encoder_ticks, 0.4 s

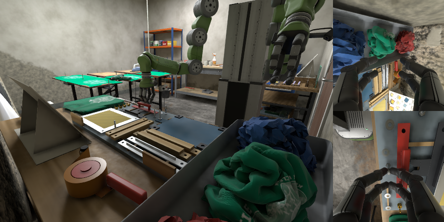R joints 33 17 -25 114 131 134 97, 387 -397 69, 1 0 -100, 100 1 1, 2, tips 18 -8 146, 18 10 146, -18 5 145, -18 -5 145. L joints 18 1 11 130 145 129 -57, 520 289 305, 64 1 -76, 76 1 64, 49, tips 18 33 146, 18 -32 146, -18 -32 146, -18 33 146. Torso joints 839. Base. Camera 1051 349 356, -71 -62 -33, -66 75 -1
2428,2241,1761,3346,3537,3568,3148,2,18,-8,146,18,10,146,-18,5,145,-18,-5,145,2251,2062,2169,3527,3697,3511,1398,49,18,33,146,18,-32,146,-18,-32,146,-18,33,146,839,0,0,2048

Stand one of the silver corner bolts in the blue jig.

2428,2242,1761,3349,3532,3576,3142,0,18,-3,144,18,2,143,-18,0,143,-18,0,143,2251,2062,2169,3527,3697,3511,1398,49,18,33,147,18,-33,146,-18,-33,146,-18,33,146,839,0,0,2048
